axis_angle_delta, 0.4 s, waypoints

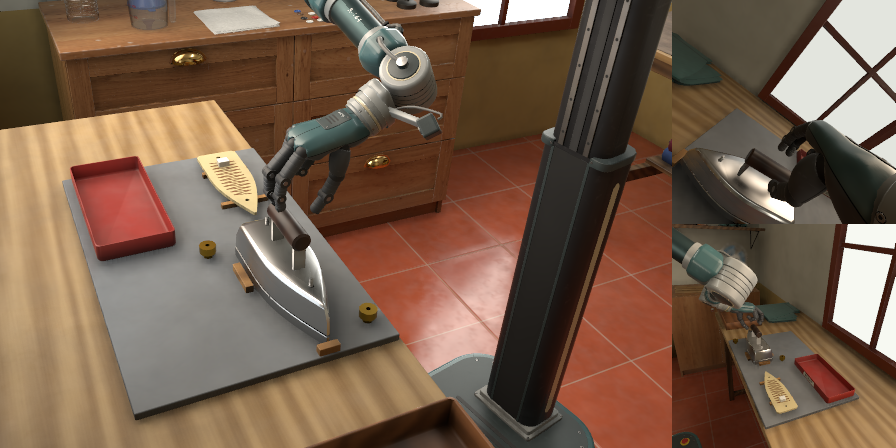R 484 -55 156, 33 -6 -94, 92 -17 34, 44, tips 15 18 125, 24 76 125, 6 76 125, -10 40 66, -22 39 60. Base. Camera 946 622 669, -51 -66 -55, -81 59 5

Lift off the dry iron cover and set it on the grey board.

position: 1.1 0.0 -3.2; rotation: 0.24 0.01 0.97 0.3; gripper: 4.4; thumb: 0.0 0.0 -0.1; index: 0.0 0.0 0.0; middle: 0.0 0.0 0.0; ring: 0.0 0.0 0.0; little: 0.0 0.0 -0.1
base: 0.0 0.0 0.0
